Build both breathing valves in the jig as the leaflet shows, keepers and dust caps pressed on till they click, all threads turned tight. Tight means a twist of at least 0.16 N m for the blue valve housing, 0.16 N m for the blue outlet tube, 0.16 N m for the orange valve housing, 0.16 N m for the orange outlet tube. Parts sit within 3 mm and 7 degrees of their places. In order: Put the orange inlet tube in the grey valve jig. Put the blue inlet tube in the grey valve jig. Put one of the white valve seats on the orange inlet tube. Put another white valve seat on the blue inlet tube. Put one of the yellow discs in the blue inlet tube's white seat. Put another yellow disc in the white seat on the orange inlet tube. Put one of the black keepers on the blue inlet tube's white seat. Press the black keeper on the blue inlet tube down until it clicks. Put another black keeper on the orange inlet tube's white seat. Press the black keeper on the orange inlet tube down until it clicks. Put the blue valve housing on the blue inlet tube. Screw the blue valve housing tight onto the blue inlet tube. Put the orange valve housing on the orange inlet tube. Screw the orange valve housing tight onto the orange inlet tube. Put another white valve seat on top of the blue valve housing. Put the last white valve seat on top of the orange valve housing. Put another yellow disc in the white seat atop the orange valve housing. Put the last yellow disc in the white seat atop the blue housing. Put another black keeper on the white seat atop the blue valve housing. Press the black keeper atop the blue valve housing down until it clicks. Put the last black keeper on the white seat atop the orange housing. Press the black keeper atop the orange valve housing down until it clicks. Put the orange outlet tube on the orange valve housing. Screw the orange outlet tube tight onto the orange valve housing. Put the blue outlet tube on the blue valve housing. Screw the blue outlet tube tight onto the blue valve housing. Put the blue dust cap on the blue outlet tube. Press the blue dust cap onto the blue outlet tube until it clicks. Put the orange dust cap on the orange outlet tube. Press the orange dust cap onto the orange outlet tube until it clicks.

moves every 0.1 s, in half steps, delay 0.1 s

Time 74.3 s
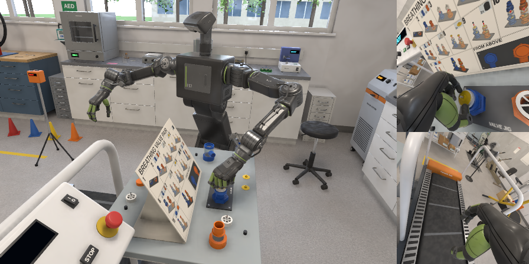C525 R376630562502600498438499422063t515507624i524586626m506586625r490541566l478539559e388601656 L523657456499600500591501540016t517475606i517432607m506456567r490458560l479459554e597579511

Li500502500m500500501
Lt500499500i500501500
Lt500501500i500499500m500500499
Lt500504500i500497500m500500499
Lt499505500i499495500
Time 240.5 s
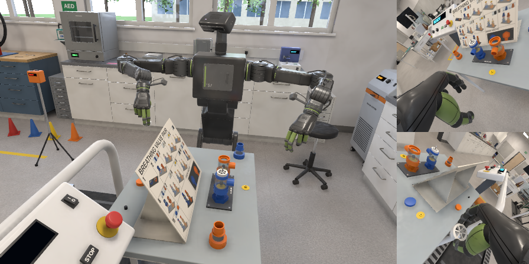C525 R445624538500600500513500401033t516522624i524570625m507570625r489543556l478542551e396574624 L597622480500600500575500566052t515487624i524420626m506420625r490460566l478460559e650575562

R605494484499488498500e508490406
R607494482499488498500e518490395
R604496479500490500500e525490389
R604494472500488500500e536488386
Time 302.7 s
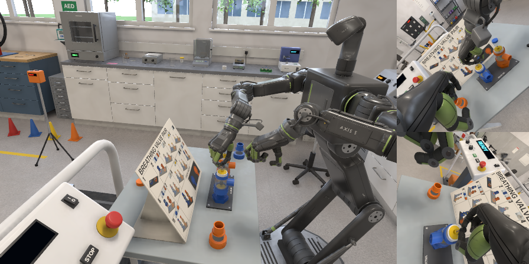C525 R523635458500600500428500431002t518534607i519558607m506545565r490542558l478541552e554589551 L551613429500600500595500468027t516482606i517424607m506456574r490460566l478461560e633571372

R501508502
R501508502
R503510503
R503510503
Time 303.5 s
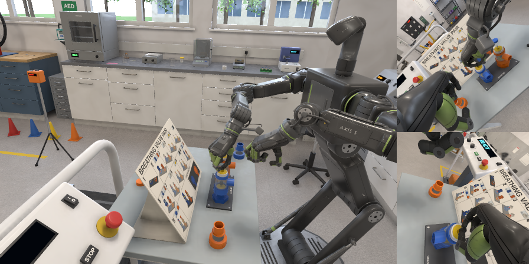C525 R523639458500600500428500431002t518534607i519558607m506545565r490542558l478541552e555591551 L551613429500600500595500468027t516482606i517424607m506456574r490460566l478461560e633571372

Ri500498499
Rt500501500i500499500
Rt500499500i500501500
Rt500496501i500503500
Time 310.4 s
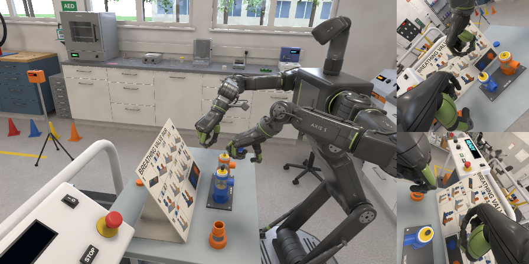C525 R511618465501600499425500434000t517538604i521553607m507545561r490543555l478542550e547579556 L538613435500600500593500464027t516482606i517424607m506456574r490460566l478461560e619572374

Rt503520487i503482486
Rt500499502i499502502m500499510r500498509l501498508
Rt500498503
hold
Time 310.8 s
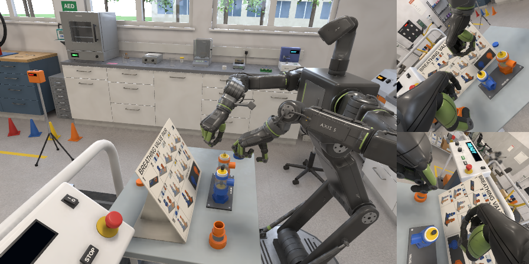C525 R512618465500600500425500434000t517540605i520553607m507543572r490540565l479539558e547580556 L540613435500600500593500464027t516482606i517424607m506456574r490460566l478461560e618571374

Rt500500501
Rt501506495i501494495m500500499r500500499l500500499
R505496503t502512491i502488491m500500497r500500498l500500498
R506498521t502507494i501493494m500500498
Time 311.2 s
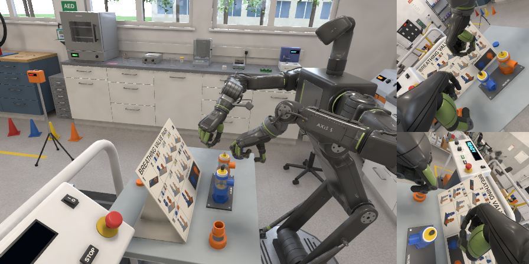C525 R513618465500600500425500434000t517541604i521552606m507543574r490540566l479539559e547580556 L540613435500600500593500464027t516482606i517424607m506456574r490460566l478461560e619572374

R513502541500498500500t500495501i499505500m500500501r501500500l501500500 L498500504
R521518563t500486502i498515502r500500501l500500501
R528538578500498500500t499485503i496517503r500500502
R533546584500496500500
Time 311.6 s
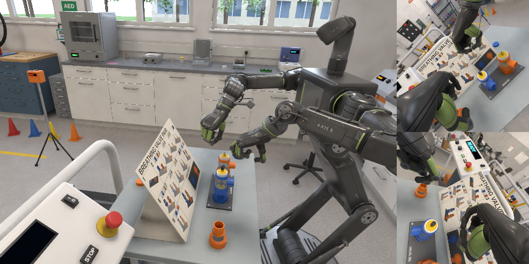C525 R516621475500600500425499433004t518533605i520561607m507543574r490540565l479539559e548583569 L540613435500600500593500464027t516482606i517424607m506456574r490460566l478461560e618572374

R534548583i498504501
R533546581500496500500i499500500
R531548583i499499500
R530548581502496499500
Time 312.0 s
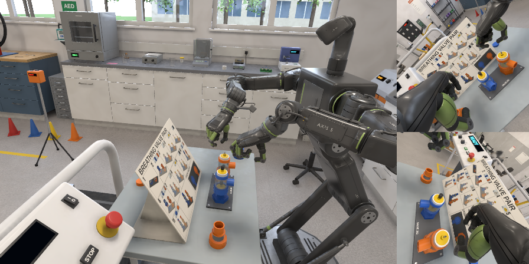C525 R523631493499600499427499431014t517526606i518568608m507543574r490540566l478539559e553589588 L540613435500600500593500464027t516482606i517424607m506456574r490460566l478461560e619572374

R530548581502496499500
R531548583500496500500t500501501i500499500
R531548583
R530550581500496500500t500501500
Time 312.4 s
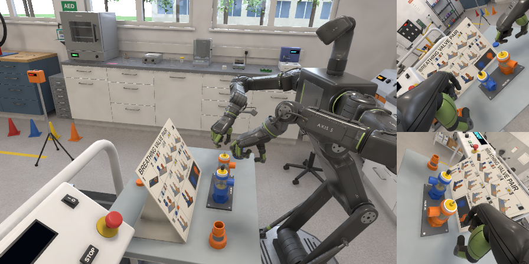C525 R531644513500600499429499429013t517527607i518567608m507543574r490540566l478539559e563593605 L540613435500600500593500464027t516482606i517424607m506456574r490460566l478461560e619572374

R529556577
R525566565502498499500
R518576547
R510570528500498500500
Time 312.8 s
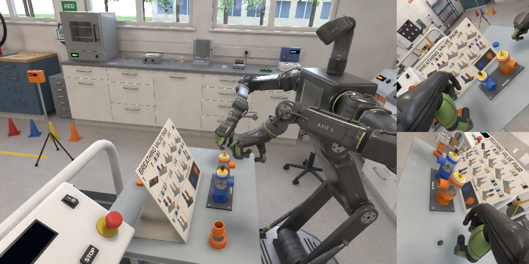C525 R536656526500600500430500428012t517527606i518567608m507543574r490540566l478539559e574598616 L540613435500600500593500464027t516482606i517424607m506456574r490460566l478461560e619572374

R504552512
R503526503
R503508500
hold
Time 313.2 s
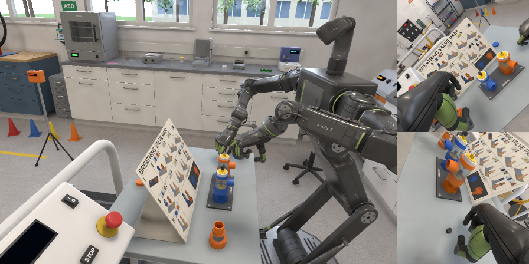C525 R537666528500600500431500428012t517527606i518566608m507543574r490540566l478539559e576600617 L540613435500600500593500464027t516482606i517424607m506456574r490460566l478461560e619572374

hold
R509510492
R517524486t500501500
R518532488t500502499i500497499r500500499
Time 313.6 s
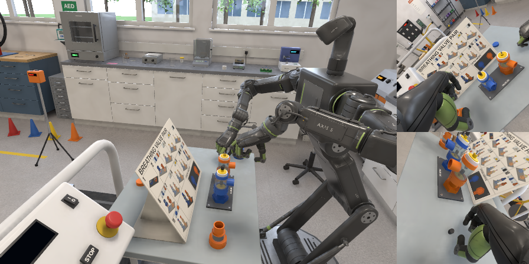C525 R539668527500600500431500428012t517528606i518566608m507543574r490540566l478539559e576603616 L540613435500600500593500464027t516482606i517424607m506456574r490460566l478461560e619572374

R512532493t500502500i500498500r500500499
R507530496t500502499i500497499
R503526500t500500501i500500501r500500501
R503516500t500501500i500498499r500500499
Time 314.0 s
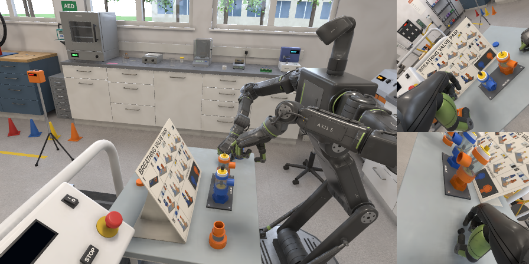C525 R540675525500600500431500428009t517530606i518564608m507543574r490540566l478539559e577607614 L540613435500600500593500464027t516482606i517424607m506456574r490460566l478461560e619572374

R501504502t500499500i500500501r500500501
Rt501500500i500500499
Rt500504500i500495500r500500501
hold
Rt500504500
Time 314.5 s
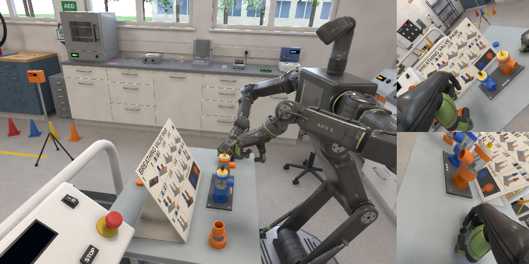C525 R540676525500600500431500428006t518531606i518562608m507543574r490540566l478539559e577607614 L540613435500600500593500464027t516482606i517424607m506456574r490460566l478461560e619572374

Rt500503500i501495500
Rt500498500i500499500
Rt500500499i500498499m500500499r500500498l501500499
Rt500502498i500497498m500500497r500500497l501500497
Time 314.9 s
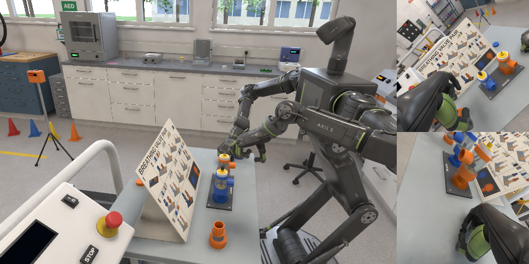C525 R540676525500600500431500428003t517532606i518558608m507543574r490540566l479539559e577607614 L540613435500600500593500464027t516482606i517424607m506456574r490460566l478461560e619572374

Rt501504498i501496498
Rm500500497r500500497
Rm500500497r500500497l500500498
Rt500503499m500500497l500500498
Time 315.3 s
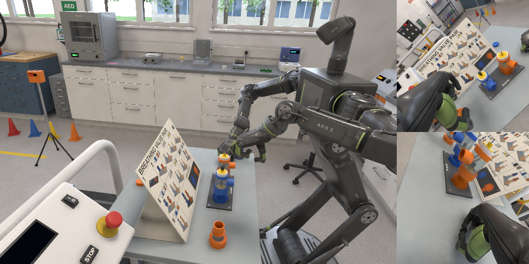C525 R540676525500600500431500428001t518534605i519558607m507543570r490540562l479539556e577607614 L540613435500600500593500464027t516482606i517424607m506456574r490460566l478461560e619572374

R501494502m500500497r500500497l500500498
R500474500m500500497l500501498
R494452499
R477430498500502500500m500501498r500501498l500501498
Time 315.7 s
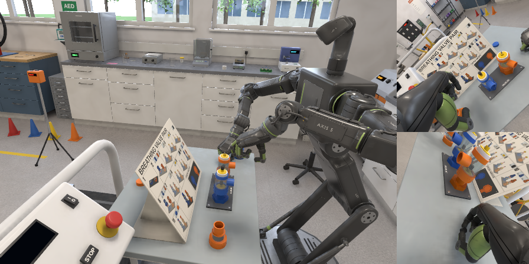C525 R539671525500600500431500428001t518534606i519558608m507544566r490540559l479540553e576605614 L540613435500600500593500464027t516482606i517424607m506456574r490460566l478461560e619572374

R462416495
R459410482500502500500
R463412468m500500499r499502499
R474420449500502500500
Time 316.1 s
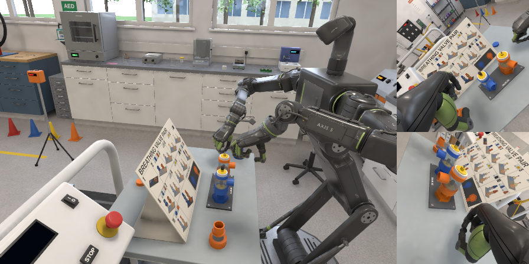C525 R531653521500600500430500429002t518534606i519558608m507544565r490541558l478541552e569596611 L540613435500600500593500464027t516482606i517424607m506456574r490460566l478461560e619572374

R486432432
R494440420500502500500
R499444413500502500500
R499446413
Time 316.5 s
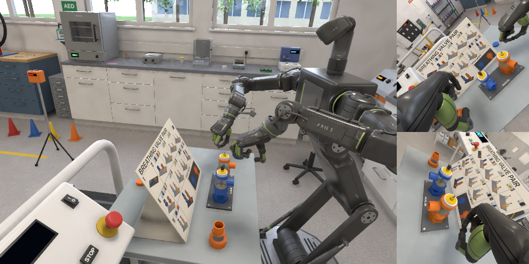C525 R528639504500600500429500430002t518534606i519558608m507544564r490542557l478541552e558593597 L540613435500600500593500464027t516482606i517424607m506456574r490460566l478461560e619572374

R500452418498502501500
R501474435
R501496458498502501500
R502502480
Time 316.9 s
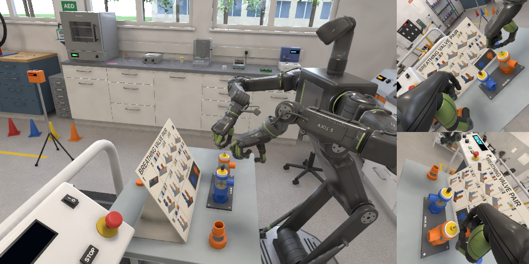C525 R527634489500600500428500431002t518534606i519558608m507544564r490542557l478541552e552591583 L540613434500600500593500464027t516482606i517424607m506456574r490460566l478461560e619572374

hold
hold
hold
R506502498
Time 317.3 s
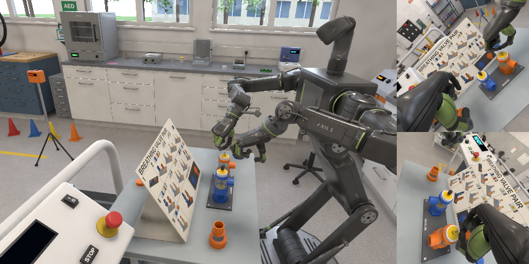C525 R528634488500600499428499431002t518534606i519558608m507544564r490542557l478541552e551591582 L540613435500600500593500464027t516482606i517424607m506456574r490460566l478461560e619572374

R509504495
R509506498
R504510502
R503510503
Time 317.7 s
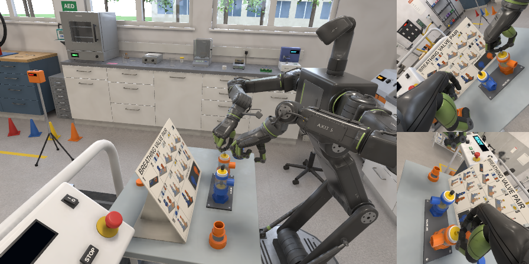C525 R529636487500600499428499431002t518534606i519558608m507544564r490542557l478541552e551592581 L540613435500600500593500464027t516482606i517424607m506456574r490460566l478461560e619572374

R500510503
R501510502
R501510502
R501506502
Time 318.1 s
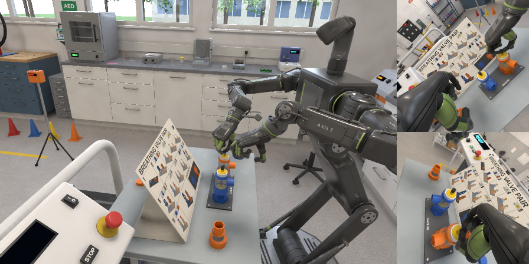C525 R528638488500600500428499431002t518534606i519558608m507544564r490542557l478541552e552593581 L540613435500600500593500464027t516482606i517424607m506456574r490460566l478461560e619572374

hold
hold
Rt500501500i500498499
Rt500500499i500499500
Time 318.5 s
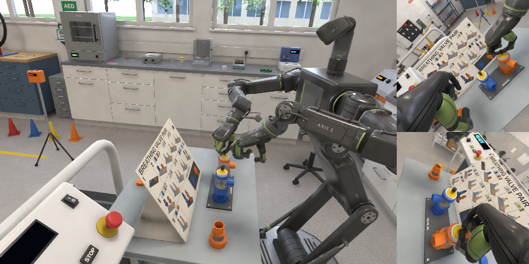C525 R528639488500600499428499431002t518534606i519558608m507544564r490542557l478541552e552594581 L540613435500600500593500464027t516482606i517424607m506456574r490460566l478461560e619572374

Rt500498500i500502500
Rt500496500i500504500
hold
Rt500498500i500503500m500500501
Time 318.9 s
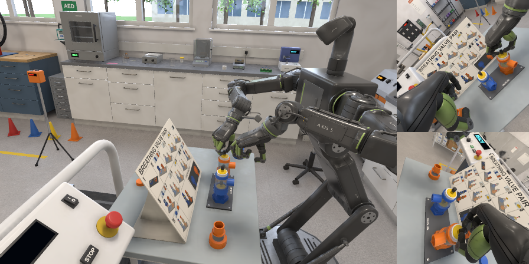C525 R528639488500600500428499431007t518530606i518561608m507544564r490542557l478541552e552594581 L540613435500600500593500464027t516482606i517424607m506456574r490460566l478461560e619572374

R504494502t500501500m500499505r500500503l500500502
R504486502t500501500m500499507r500500504l501499505
R503480503i499501500m500500506r500499503
R499478506m500500505r500500502l500500503
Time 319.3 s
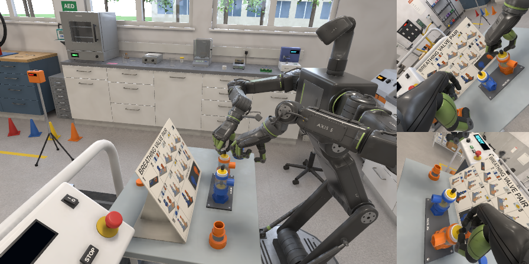C525 R529637488500600499428499431007t518531606i518563608m507543571r490542561l479540556e552592581 L540613435500600500593500464027t516482606i517424607m506456574r490460566l478461560e619572374

R499482506502500499500r500500502l500500502
Rr500500502
Rr500500502
Rm499500501r500500502l500500501
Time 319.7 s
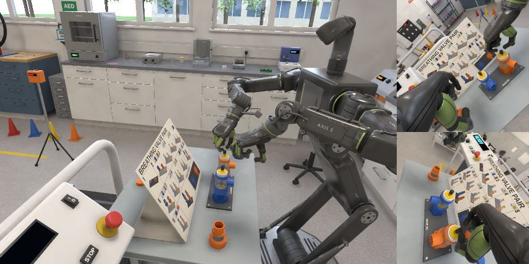C525 R528635488500600500428500431007t518531606i518563608m507543573r490542564l478540558e551591581 L540613435500600500593500464027t516482606i517424607m506456574r490460566l478461560e619572374

Rt500505500i501495500r500499503l501499502
hold
Ri501495500r500499501
Ri500495500
Ri500495500
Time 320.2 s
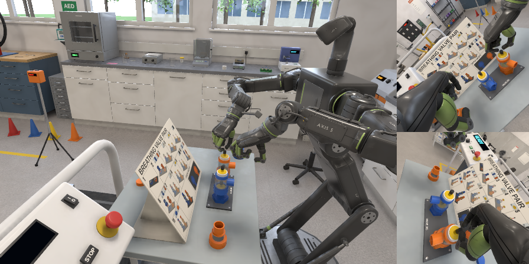C525 R528635488500600500428500431000t518536606i519558608m506543574r490541566l479539560e551591581 L540613435500600500593500464027t516482606i517424607m506456574r490460566l478461560e619572374

Rt499496500i500495500
Ri501495500
Rt500505497i501494496m500501499r500500499l500500499
Rt500504501i500497500m500501500r500499500l500501500
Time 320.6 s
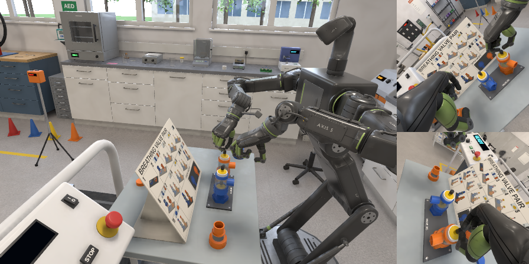C525 R528635488500600500428500431000t517533606i519553608m506543574r490541566l479539560e551591581 L540613435500600500593500464027t516482606i517424607m506456574r490460566l478461560e619572374

Ri500499500
Rt500502501r500500501
Rt500504500m500500501
R501500502t500505500l500499500
R501504502t500505500
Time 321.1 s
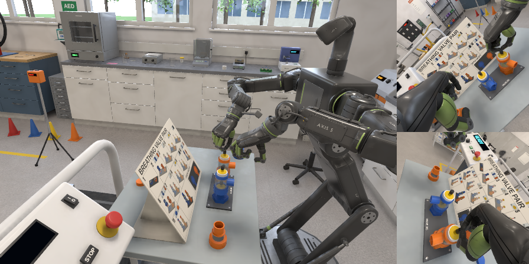C525 R528635488500600500428500431000t517539606i519552608m506543574r490540566l479540560e551591581 L540613435500600500593500464027t516482606i517424607m506456574r490460566l478461560e619572374

R501508502t500502498i500497498m500500498r500500498l500500498
R503510503m500500497r500500497l501500497
R503514503t501506496i501492496m500500497
R503520503t503517489i503484489m500500497r500500497l501500497
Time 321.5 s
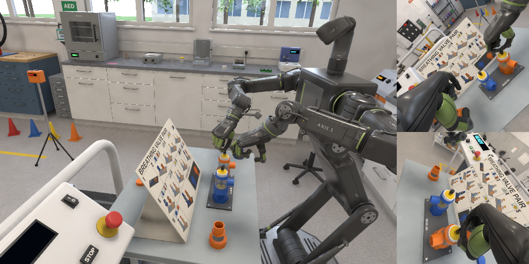C525 R528636488500600500428500431000t517540605i519551606m506544572r490540564l479539558e551592581 L540613435500600500593500464027t516482606i517424607m506456574r490460566l478461560e619572374

R504526505t505525482i506478482m500500497r500500497
R504532505t505526480i506477480m500500497l500500498
R502536506m500500497r500500497l500501498
Rm500500497l500501498
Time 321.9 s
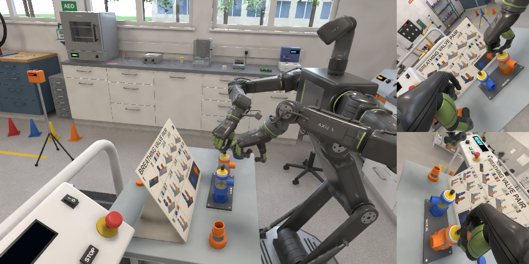C525 R528637487499600499428498431000t517541604i520551606m506544568r490540561l479539555e552593581 L541613435500600500593500464027t516482606i517424607m506456574r490460566l478461560e618572374

Rm500500497r500501497l501501498
Rm500500497l500501498
Rr500501498l500501498
R502524506m500501498
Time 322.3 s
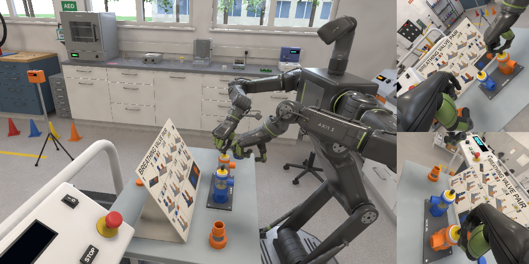C525 R528637487499600498428498431000t517541604i520551606m506544564r490541558l478541552e552593581 L541613435500600500593500464027t516482606i517424607m506456574r490460566l478461560e618572374

R502508506r500501499l500501499
R502492506i506476481r500501499 L498498501
R502478506
R504474505i506476479r499501499
